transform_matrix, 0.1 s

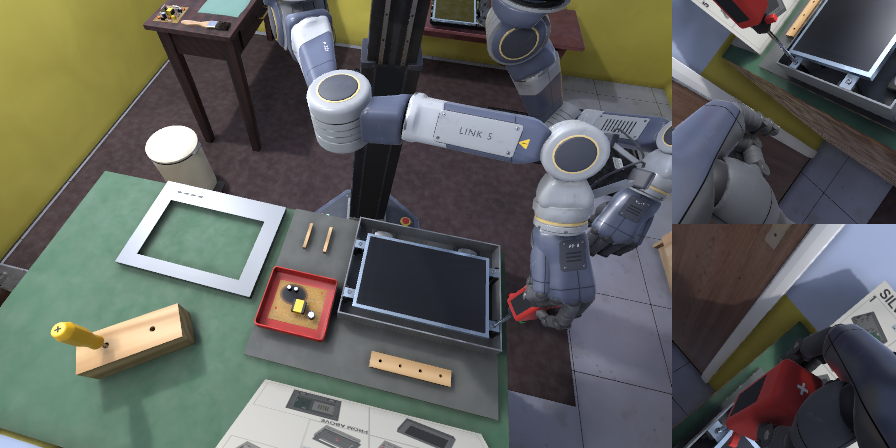R 564 224 1073, 2 5 -100, 98 19 3, 35, tips 16 20 124, 24 70 125, 6 71 125, -10 43 55, -22 42 51. L 403 391 975, 0 0 -100, -83 56 0, 72, tips 15 13 123, 15 -106 124, 6 -44 75, -10 -40 66, -21 -39 60. Base. Camera 760 -86 1576, -52 -3 -86, -8 100 1
right matrix: -0.188 0.982 0.021 0.564 0.981 0.187 0.045 0.224 0.040 0.029 -0.999 1.073; gripper: 0.035; thumb: 0.016 0.020 0.124; index: 0.024 0.070 0.125; middle: 0.006 0.071 0.125; ring: -0.010 0.043 0.055; little: -0.022 0.042 0.051
left matrix: -0.556 -0.832 0.000 0.403 -0.832 0.556 -0.001 0.391 0.001 -0.001 -1.000 0.975; gripper: 0.072; thumb: 0.015 0.013 0.123; index: 0.015 -0.106 0.124; middle: 0.006 -0.044 0.075; ring: -0.010 -0.040 0.066; little: -0.021 -0.039 0.060
base: 0.000 0.000 0.000

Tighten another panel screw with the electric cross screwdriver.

right matrix: -0.185 0.983 0.016 0.564 0.982 0.185 0.036 0.223 0.033 0.022 -0.999 1.061; gripper: 0.020; thumb: 0.020 0.061 0.108; index: 0.022 0.050 0.119; middle: 0.006 0.051 0.117
left matrix: -0.556 -0.832 -0.001 0.404 -0.832 0.556 -0.002 0.391 0.002 0.000 -1.000 0.975; middle: 0.005 -0.044 0.074; ring: -0.010 -0.041 0.065
